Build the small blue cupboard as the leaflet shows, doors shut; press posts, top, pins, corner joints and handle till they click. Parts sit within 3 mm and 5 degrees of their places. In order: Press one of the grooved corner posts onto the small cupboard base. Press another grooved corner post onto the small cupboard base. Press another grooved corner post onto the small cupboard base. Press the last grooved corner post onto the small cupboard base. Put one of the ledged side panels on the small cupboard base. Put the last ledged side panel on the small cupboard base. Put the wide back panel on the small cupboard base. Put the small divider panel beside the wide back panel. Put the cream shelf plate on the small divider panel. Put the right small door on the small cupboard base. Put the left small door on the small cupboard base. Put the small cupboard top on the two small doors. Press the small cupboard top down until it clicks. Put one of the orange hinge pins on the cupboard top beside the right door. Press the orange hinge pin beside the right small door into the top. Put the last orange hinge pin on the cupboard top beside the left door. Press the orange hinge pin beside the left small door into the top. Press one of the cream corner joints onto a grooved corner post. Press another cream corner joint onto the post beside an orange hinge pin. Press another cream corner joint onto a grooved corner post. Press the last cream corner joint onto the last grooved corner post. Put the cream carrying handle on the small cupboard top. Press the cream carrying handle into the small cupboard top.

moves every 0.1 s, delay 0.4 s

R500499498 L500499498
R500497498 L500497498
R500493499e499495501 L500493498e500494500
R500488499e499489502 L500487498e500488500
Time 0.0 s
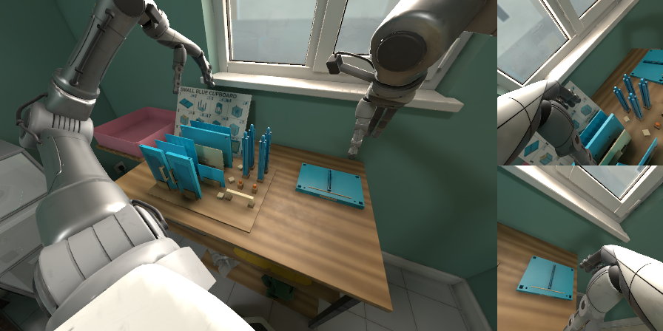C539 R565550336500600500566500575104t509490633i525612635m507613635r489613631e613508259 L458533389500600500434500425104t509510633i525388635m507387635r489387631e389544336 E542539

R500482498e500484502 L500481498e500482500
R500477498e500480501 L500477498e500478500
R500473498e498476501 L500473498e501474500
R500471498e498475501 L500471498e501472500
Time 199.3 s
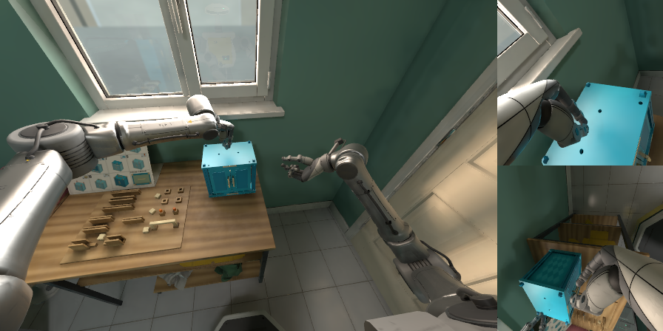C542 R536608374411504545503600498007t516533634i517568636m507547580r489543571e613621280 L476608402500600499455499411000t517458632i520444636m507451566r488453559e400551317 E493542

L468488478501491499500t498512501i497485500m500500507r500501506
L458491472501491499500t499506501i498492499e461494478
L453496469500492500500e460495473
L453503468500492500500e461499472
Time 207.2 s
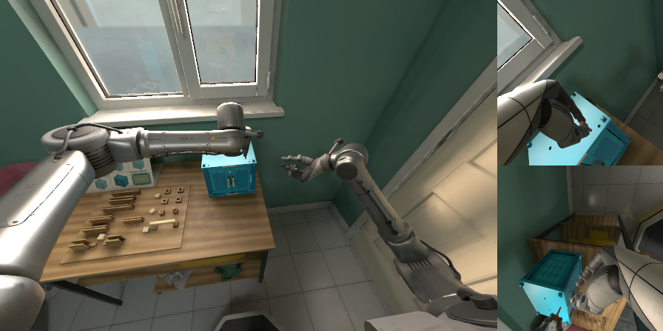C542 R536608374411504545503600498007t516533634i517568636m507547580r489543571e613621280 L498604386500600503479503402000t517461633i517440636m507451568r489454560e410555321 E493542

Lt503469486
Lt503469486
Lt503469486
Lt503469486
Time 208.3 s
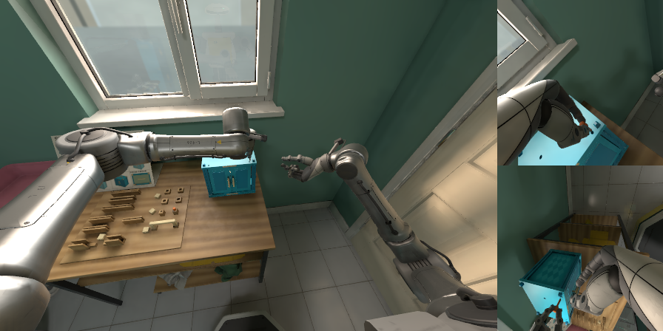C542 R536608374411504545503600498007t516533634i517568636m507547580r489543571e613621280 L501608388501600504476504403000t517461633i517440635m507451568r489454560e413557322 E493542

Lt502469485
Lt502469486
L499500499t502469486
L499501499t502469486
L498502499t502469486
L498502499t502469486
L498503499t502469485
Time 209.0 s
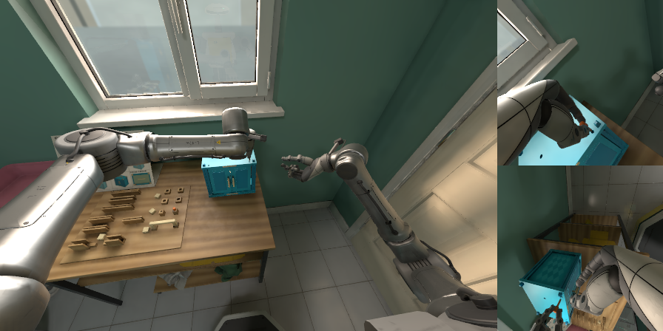C542 R536608374411504545503600498007t516533634i517568636m507547580r489543571e613621280 L501608388501600504476504403000t517461633i517440636m507451568r489454560e413557322 E493542

L499504498501501499500t502469485
L499506498t502469485
L499505498t502469486
L499502499t502469486
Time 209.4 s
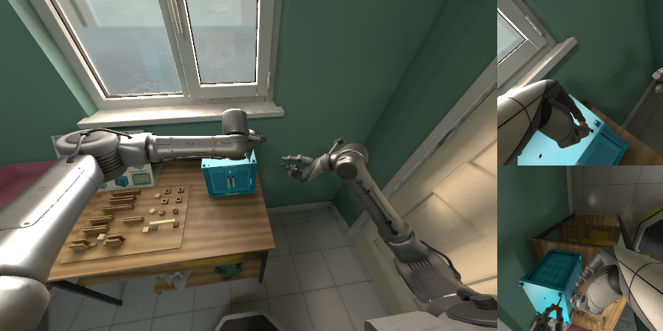C542 R536608374411504545503600498007t516533634i517568636m507547580r489543571e613621280 L500609388501600504476504403000t517461633i517440635m507451568r489454560e412558322 E493542

Lt502469486
Lt502469486
Lt502469486
L499502499t502469485
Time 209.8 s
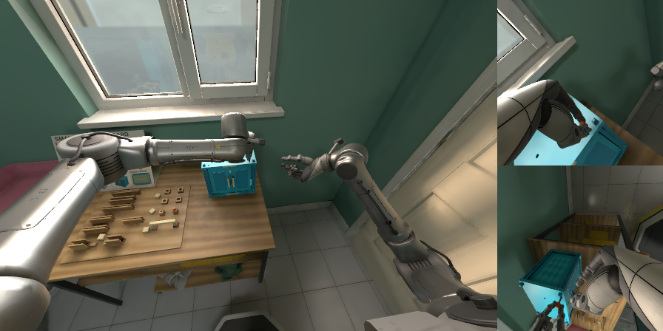C542 R536608374411504545503600498007t516533634i517568636m507547580r489543571e613621280 L500611388501600505476505403000t517461633i517440636m507451568r489454560e412560321 E493542

L499507499t502469485
L499511499t502469485
L499514499t502469486
L499511499t500484494i503517493
L498507499t500500501i500501500
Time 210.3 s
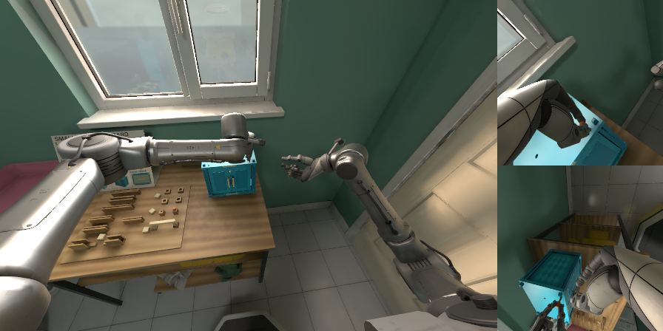C542 R536608374411504545503600498007t516533634i517568636m507547580r489543571e613621280 L500611388502600505476505403000t517461633i517440635m507451568r489454560e412560321 E493542

Lt500501500i500499500
hold
Lt500500499i500500499
Li500499500
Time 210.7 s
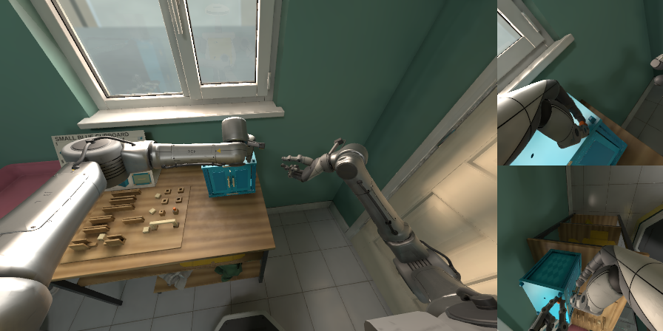C542 R536608374411503545503600499007t516533634i517568636m507547580r489543571e613621280 L500614388502600506476506403000t517461633i517440636m507451568r489454560e412563321 E493542

L499498499499500500500t499503500i499495500m500500501
L499492499498500501500t499504500i499493500m500500502r500502505e504489503
L499487499497500501500m500501507r500501506
L499485499497500501500t500501501i500498500m500501505r500501506
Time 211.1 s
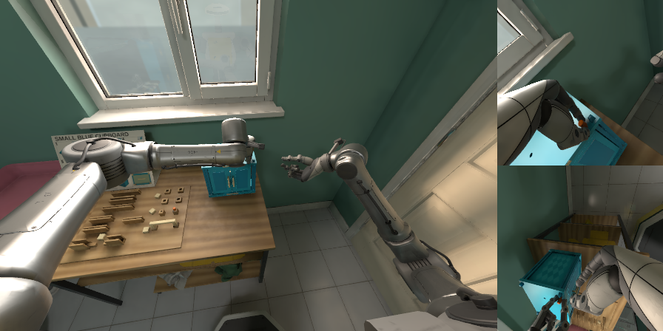C542 R536608374411503545503600498007t516533634i517568636m507547580r489543571e613621280 L500615388501600505476505403003t516464633i517438635m507451568r489454560e412563321 E493542

L499488499t500497501i500505500m499501509r500501507
L499494499499500500500t501496501i501505500
L499499499t501495500i501505500
Lt501495500i501505500
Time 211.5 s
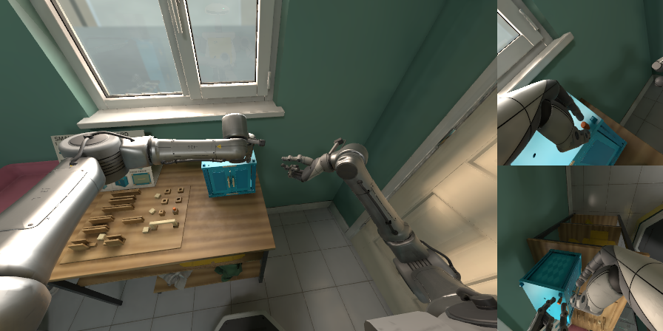C542 R536608374411504545503600498007t516533634i517568636m507547580r489543571e613621280 L500612388501600502476502403010t516468634i516431635m507452572r489455566e413559321 E493542

Lt501495500i500505500m500500501
Lt501495500i500505500
L499500498t501495500i500505500
L499502498t501494498i501506498r500500499
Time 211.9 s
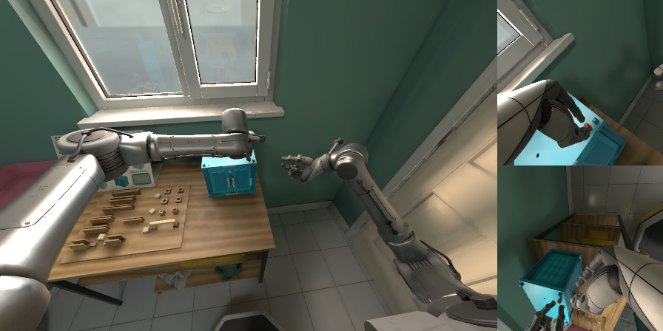C542 R536608374411504545503600498007t516533634i517568636m507547580r489543571e613621280 L500611388500600500476500403002t516463634i517437636m506453580r489456572e413557322 E493542

L499505499t500493497i501507497m500500498r500500498
L499508499t500494497m500500497r500500497
L499510499t500494498
L499512499t500494498m500500498
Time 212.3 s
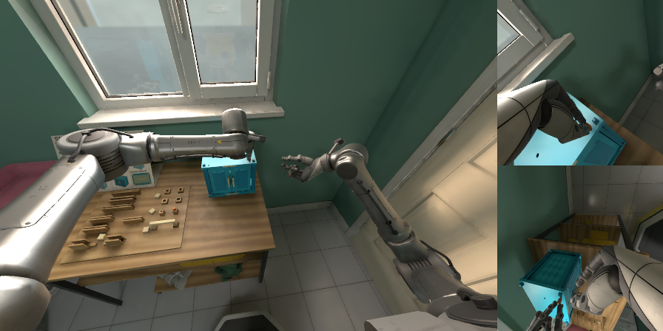C542 R536608374411503545503600498007t516533634i517568636m507547580r489543571e613621280 L500611388500600500476500403000t517459635i517441636m506453580r489456572e413558322 E493542

L499512499t500494498r500500499
hold
L499503498
L499497498
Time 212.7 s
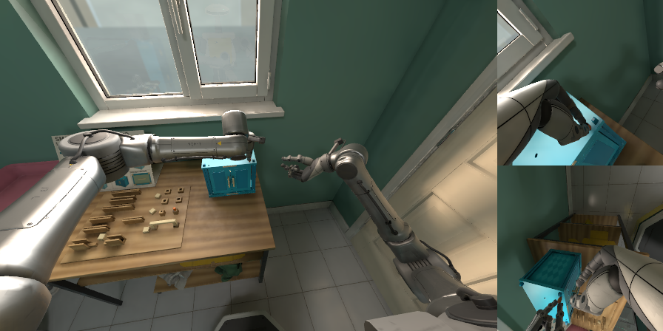C542 R536608374411503545503600499007t516533634i517568636m507547580r489543571e613621281 L500612389500600501476501403000t517459634i518442635m507453578r489456569e413559322 E493542

L499492498
L499487498t500494499
L499487498t500495499i501505498m500500499
L500491498t500493498i501507497r500500499
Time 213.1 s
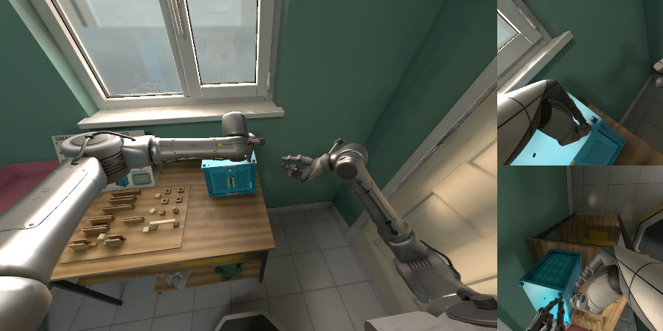C542 R536608374411503545503600498007t516533634i517568636m507547580r489543571e613621280 L500613389500600501476501403000t517459634i518442635m507453577r489456568e413560322 E493542

Lt500500501i500500501m500500504r500500504
L499499499t500498501i500501501
Lt500498499i500503499r500500503
Lt502483494i503518493m500500498r500500498
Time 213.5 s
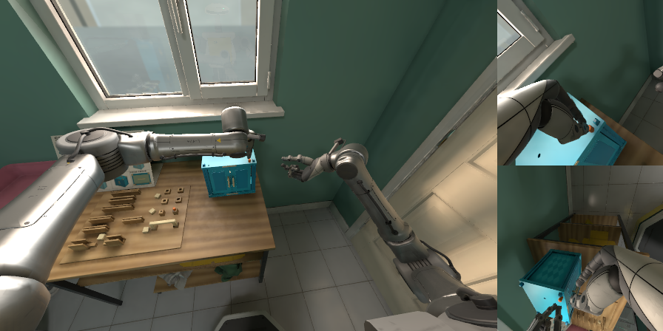C542 R536608374411504545503600498007t516533634i517568636m507547580r489543571e613621280 L500609388500600500476500403000t517456634i518444635m507453576r489456568e413557322 E493542

L498498498500499500500t503477491i505523490m500500497r500500497
L493495496500498500500t501485494i502514494m500500498
L485491493500496500500t500503498i500496499m500500501r500500501
L469489488501495500500t498514500i498483501m500500503r500500503e473492491
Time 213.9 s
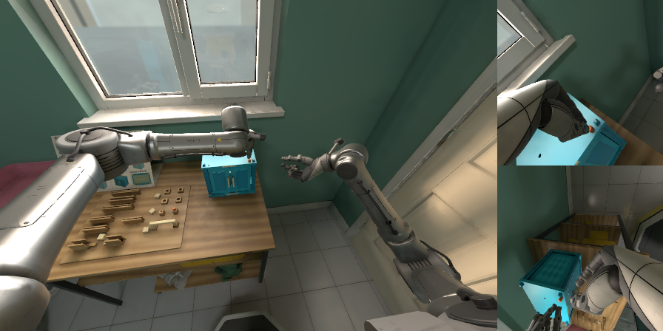C542 R536608374411504545503600498007t516533634i517568636m507547580r489543571e613621280 L500609388500600500476500403000t517457634i518444635m507453580r489456571e413557322 E493542

L456489482501495500500t497515501i498484501
L447490479501495500500t498511501
L445493478500496500500
L445497478500496500500e456495475
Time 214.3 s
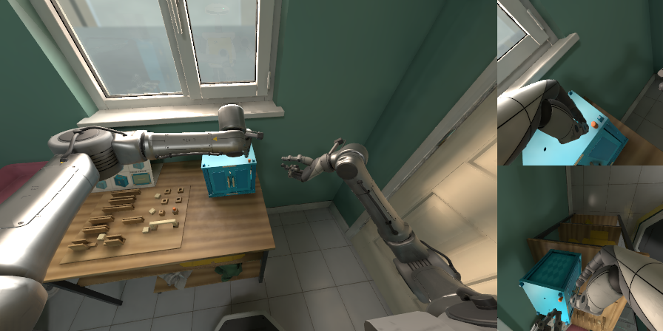C542 R536608374411503545503600498007t516533634i517568636m507547580r489543571e613621280 L496607386500600500479501402000t517457633i518443635m507453578r489456570e411556321 E493542

L445500478500496501500
L446505478499496501500
L446509478499496500500
L446515479500497500500t500499500
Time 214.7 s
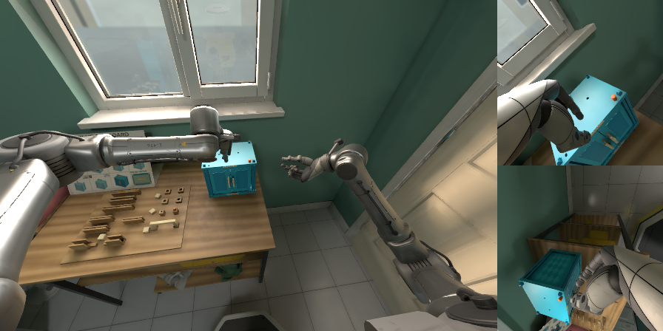C542 R536609374411503545503600498007t516533634i517568636m507547580r489543571e613621280 L476603378501600503486503401013t515470634i516429636m507453581r489456572e393554314 E493542

L448519479500497500500e465505462
L451525480500497500500e470504464
L454529481500496500500
L457535483500496500500
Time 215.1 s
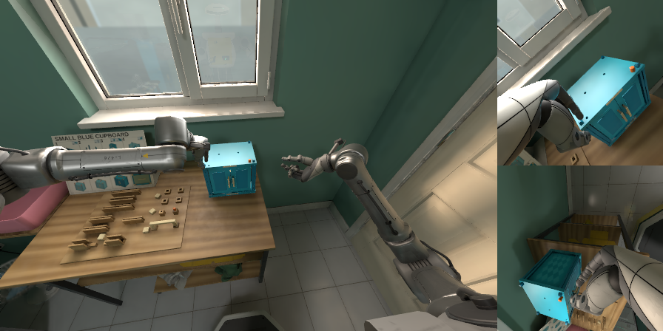C542 R536608374411503545503600498007t516533634i517568636m507547580r489543571e613621280 L454606370500600503492503400014t515470634i516428636m507453581r489456572e375554300 E493542

L460537484500497500500
L465543485500497500500
L469547486501497500500
L475550489501496500500e495525482
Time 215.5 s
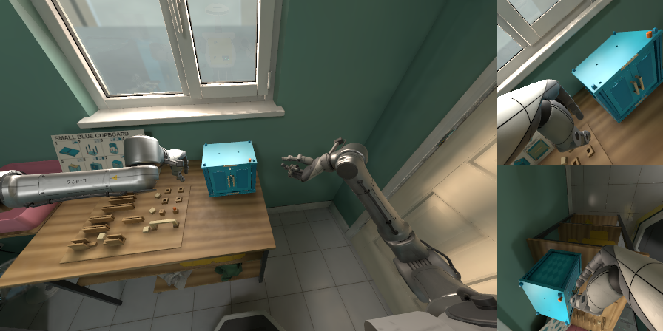C542 R536608374411504545503600498007t516533634i517568636m507547580r489543571e614621280 L434616362500600503496503400013t515470634i516428636m507453581r489456572e362556284 E493542

L480550491501496501500
L488541494
L493531496500498500500
L497519498
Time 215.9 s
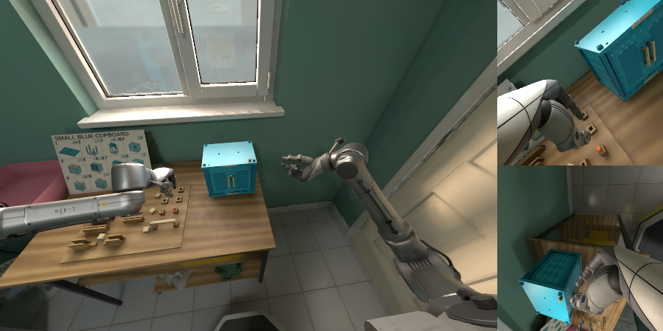C542 R536608374411504545503600498007t516533634i517568636m507547580r489543571e614621281 L420634357500600504501504400013t515469634i516428636m507453581r489456572e356563272 E493542

L500511499501499500500
L500504499
hold
hold
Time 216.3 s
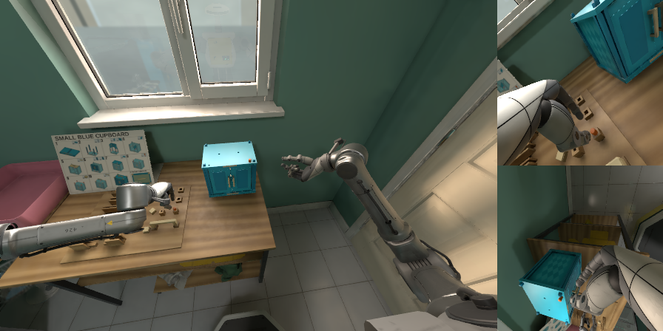C542 R536608374411504545503600498007t516533634i517568636m507547580r489543571e614621280 L416650355500600504504504400013t515469634i516428636m507453581r489456572e356573268 E493542

hold
hold
L501499500
L502499500
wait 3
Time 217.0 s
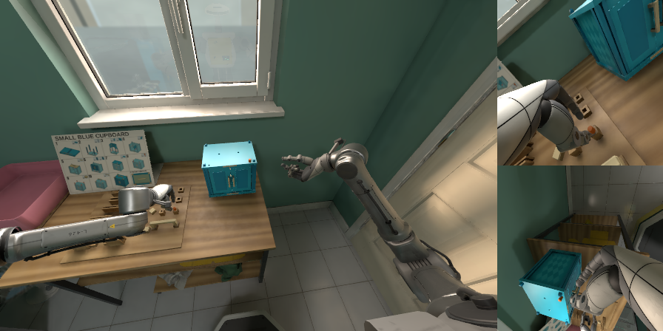C542 R536608374411504545503600498007t516533634i517568636m507547580r489543571e614621280 L415652355500600505505505400013t515469634i516428636m507453581r489456572e356576267 E493542

L500505499
L500512499
L501516498
L500514498t500499500i500503500
L500509499t501496500i501506500
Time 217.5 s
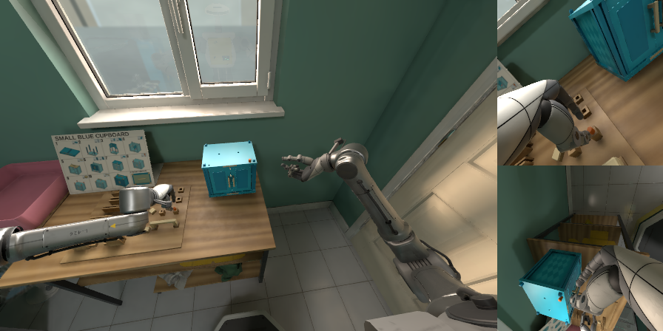C542 R536608374411504545503600498007t516533634i517568636m507547580r489543571e614621280 L416653355500600505505505400013t515469634i516428636m507453581r489456572e356576268 E493542

L500504500500500500500i501506500
Lt501496500i501506500
Lt500497500i500506500
Lt500497501i500506500
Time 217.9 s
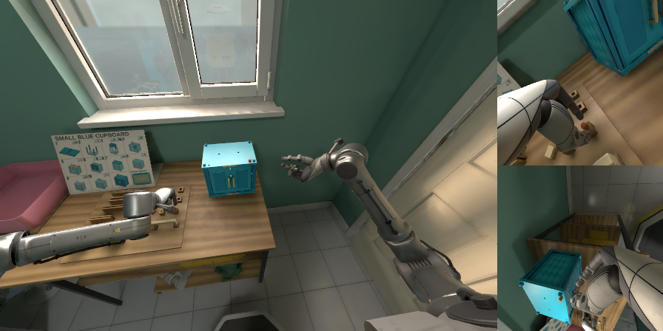C542 R536608374411504545503600498007t516533634i517568636m507547580r489543571e614621280 L416659355500600505505505400011t515469634i516430636m507453580r489456572e357580267 E493542

Lt501496500i501507499
Lt500499500i501504499
Lt503487495i503515494m500500498r500500498
Lt505475490i505527488m500500496r500500497
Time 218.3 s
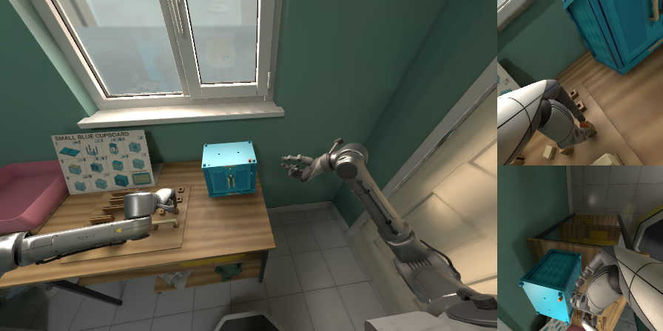C542 R536608374411504545503600498007t516533634i517568636m507547580r489543571e614621280 L416659355500600504505504400003t516464634i517438636m507453580r489456572e358581267 E493542

Lt507467485i507534482r500500497
L501498498t504468485m500500497r500500497
L501492498t504468485i507534482m500500497r500500497e499493503
L500486499t503469486m500500497r500500497
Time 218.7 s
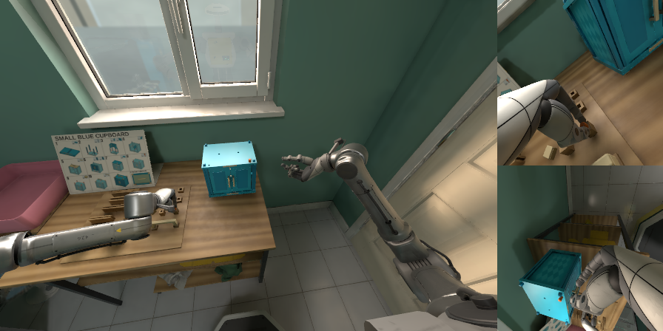C542 R536608374411504545503600498007t516533634i517568636m507547580r489543571e614621280 L416659355500600504505504400000t516463634i518440636m507453579r489456570e358581267 E493542

L500479499t503469486m500500497r500499497
L500475499t503468486m500500497r500499497
L502471500500501500500t504468486m500500497r500499497
L505467502500503500500t504468486m500500497r500499497
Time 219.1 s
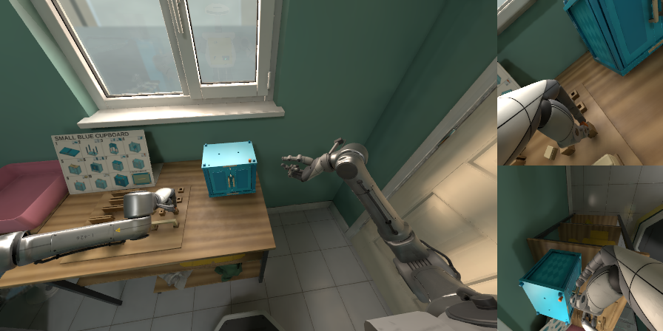C542 R536608374411504545503600498007t516533634i517568636m507547580r489543571e614621280 L416658355500600505505505400000t517461634i517440636m507453575r489456566e358580267 E493542

L511461507500505500500t504468485m500500497e500474512
L519455512500505500500t504468485m500499498r500499498
L525452516499505500500t504468485m500499498r500499499
L527452516499505500500t504468485
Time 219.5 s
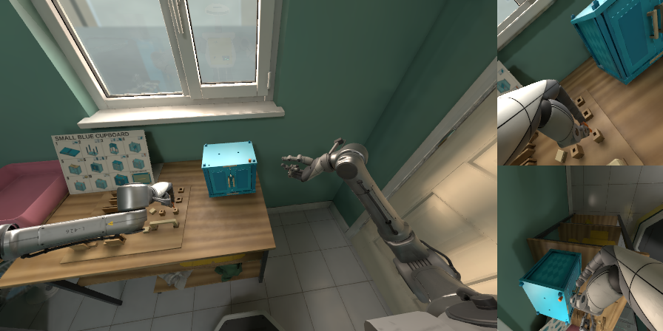C542 R536608374411504545503600498007t516533634i517568636m507547580r489543571e614621280 L416648355500600505504505400000t517462634i517441636m507453571r489455562e356574268 E493542

L528453518500505500500t504468486
L530455518500504500500t504468486
L532458519500505500500t504468486e519479532
L534460521500505500500t504468485
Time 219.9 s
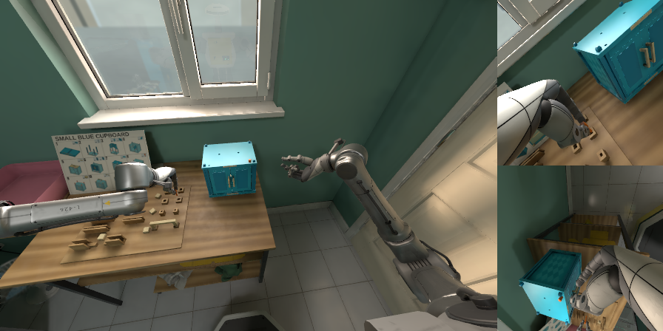C542 R536608374411504545503600498007t516533634i517568636m507547580r489543571e614621280 L424630361500600504497504400000t517462634i517441636m507452568r489454560e356564274 E493542

L537466524500505500500t504468485
L539472525500506500500t504468485
L536485522500506500500t504468485
L531497519501506500500t504468486
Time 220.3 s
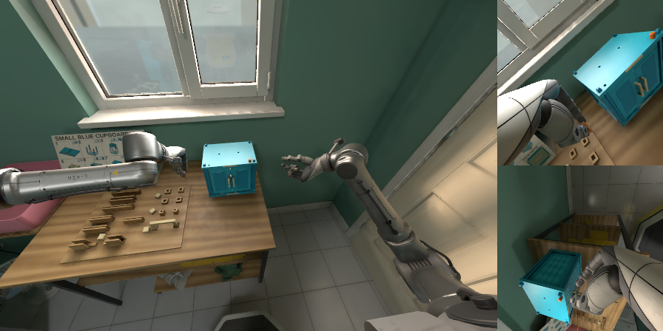C542 R536608374411504545503600498007t516533634i517568636m507547580r489543571e614621280 L437612369500600504490504401000t517462634i517441636m507452568r489454560e362555285 E493542

L521505513501505500500t504468486
L512507507501504500500t504468486e511503510
L505506503t504468485e505503504
L503505500501502499500t504468485
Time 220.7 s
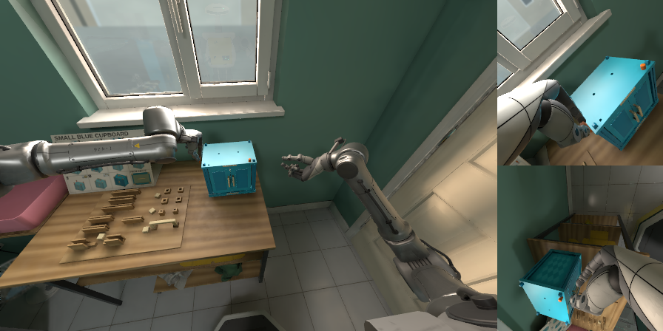C542 R536608374411504546503600498007t516533634i517568636m507547580r489543571e613621280 L451603378501600503482503402000t517462634i517441636m507452568r489454560e372550297 E493542

L501504499t504468485
L500502499t504468485
Lt504468486
Lt504468486
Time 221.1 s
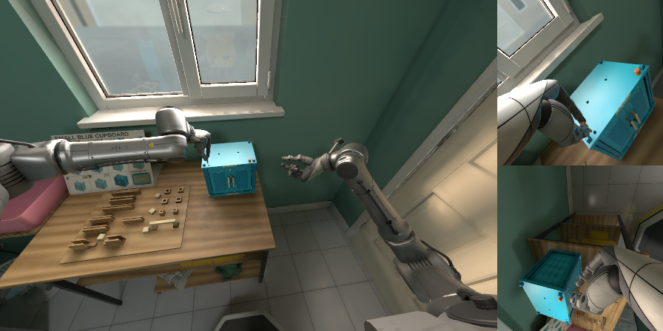C542 R536608374411504545503600498007t516533634i517568636m507547580r489543571e613621280 L456606382501600504477504403000t517462634i517441636m507452568r489454560e377552302 E493542

Lt504468486
Lt504468485
Lt504468485
Lt504468485
L499500499t504468485
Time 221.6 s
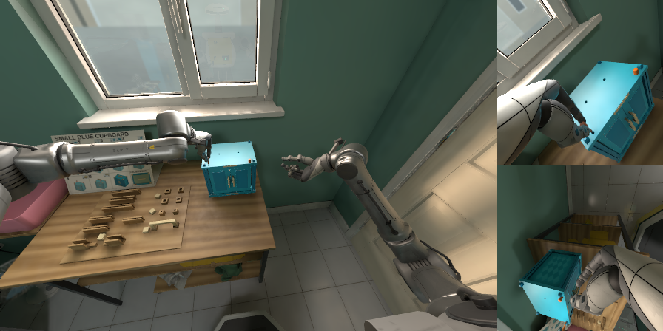C542 R536608374411504545503600498007t516533634i517568636m507547580r489543571e613621280 L457607382501600504476505403000t517462634i517441636m507452568r489454560e377553302 E493542

Lt504468485
Lt504468486
Lt504468486
L499499498t504468486
Lt504468485
Lt504468485
L500500499t504468485
Lt504468485
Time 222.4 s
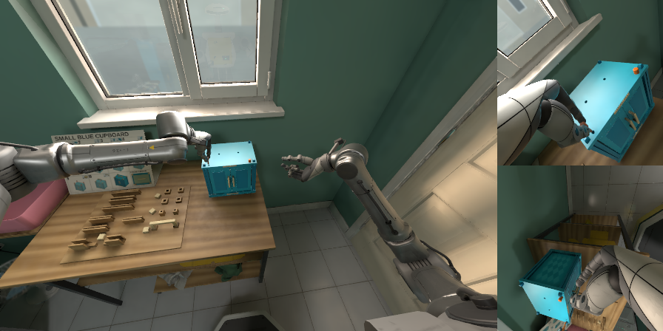C542 R536608374411504545503600498007t516533634i517568636m507547580r489543571e613621280 L457608382501600504476505403000t517462634i517441636m507452568r489454560e377553302 E493542

L500501499t504468485
L500502499t504468485
L500504499t504468486
L499505499501500499500t504468486
L499505498501500498500t504468485
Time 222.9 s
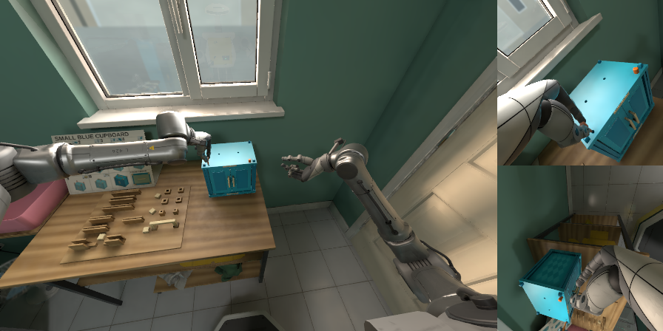C542 R536608374411504545503600498007t516533634i517568636m507547580r489543571e613621280 L457608382501600504476505403000t517462634i517441636m507452568r489454560e377554302 E493542

L499504498t504468485
Lt504468485
Lt504468485
Lt504468485
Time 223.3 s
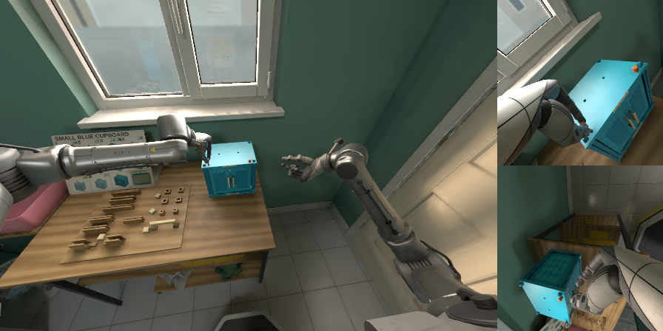C542 R536608374411504545503600498007t516533634i517568636m507547580r489543571e613621280 L457610382502600505476505403000t517462634i517441636m507452568r489454560e377555302 E493542

Lt504468485
L499502499t504468485
L499507499t504468485
L500511499t504468486
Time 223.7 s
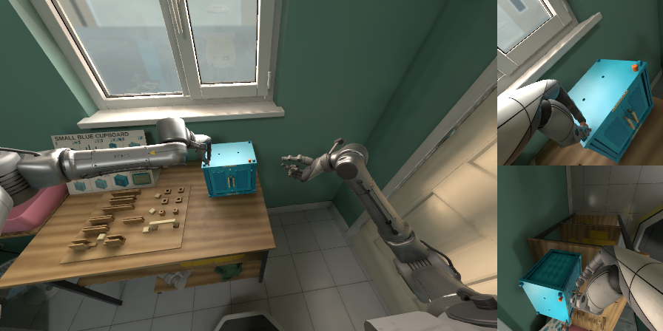C542 R536608374411504545503600498007t516533634i517568636m507547580r489543571e613621280 L457611382503600505476506403000t517462634i517441636m507452568r489454560e377556301 E493542

L500514499t503469486
L499510499t501483494i503518493
Lt500499500i500500501
Lt500501500
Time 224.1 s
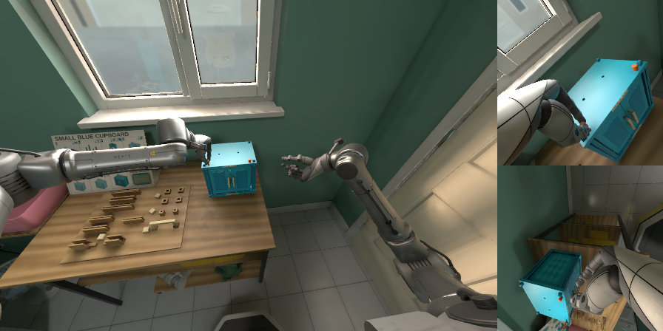C542 R536608374411504545503600498007t516533634i517568636m507547580r489543571e613621280 L456612382503600505476506403000t517461634i517440636m507452568r489454560e376557301 E493542

Li500500499
Lt500501500
Li500499499
L500498498499500501500t499504499i499495499m500500501
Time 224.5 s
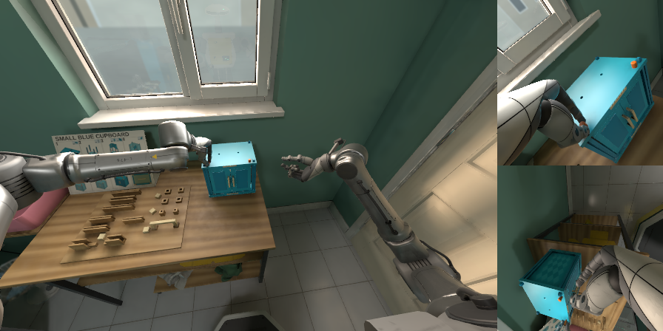C542 R536608374411503545503600499007t516533634i517568636m507547580r489543571e613621281 L456614382503600506476506403000t517462634i517439637m507452568r489454560e377559302 E493542

L499492499497500501500t499507500i499492499m500500502r500502505
L500487500497500502500i499494499m500501508r500503507
L500485499497500502500t500501501i500498500m500501505r500503507
L500489498497501502500t500496501i500503501m500501509r500501507
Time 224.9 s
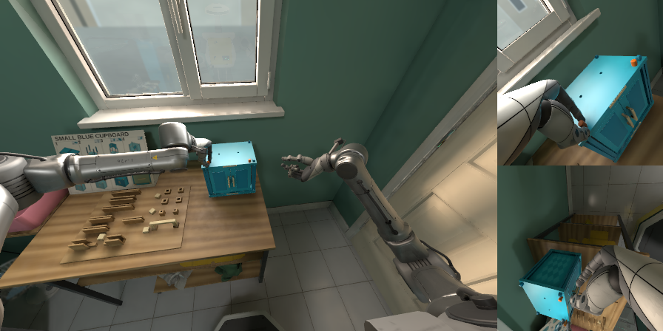C542 R536608374411504545503600498007t516533634i517568636m507547580r489543571e613621280 L456615382503600505476506403003t516464634i517438636m507452568r489454560e377559301 E493542

L499495499t501495500
L499499499500500500500t501494500i501505500
Lt501495500i501507500
Lt501496500i501506500
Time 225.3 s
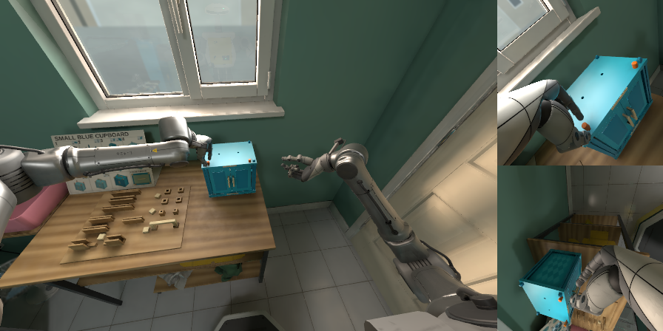C542 R536608374411504545503600498007t516533634i517568636m507547580r489543571e613621280 L456611382501600501476501403012t515470634i516431635m507453574r489457567e378555302 E493542

L500499499t501496500i501507500
L500501499t501496500i501506499
L500503499t501496500i500502499
L500506499t500499500i500503499e502500502
